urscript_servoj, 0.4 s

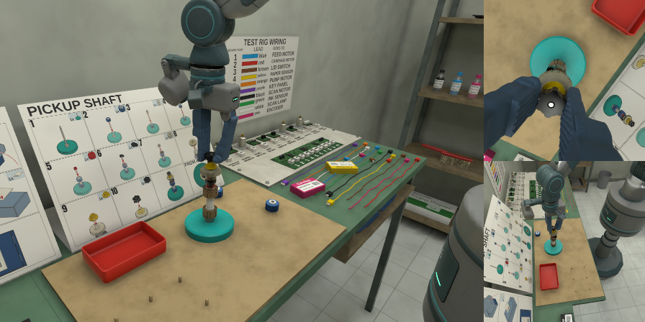R joints -13 40 87 0 52 101, 634 134 984, 1 0 -100, 100 3 1, 24. Torso joints 221. Base. Camera 283 630 1248, 43 -80 -41, -87 -50 6
servoj([-0.2185, 0.7010, 1.5264, -0.0025, 0.9045, 1.7568])
rq_move(187)
set_torso([0.221])
set_base([0.000, 0.000, 0.0000])

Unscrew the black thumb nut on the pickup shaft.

servoj([-0.2336, 0.6950, 1.5393, 0.0008, 0.8987, 0.8360])
rq_move(204)
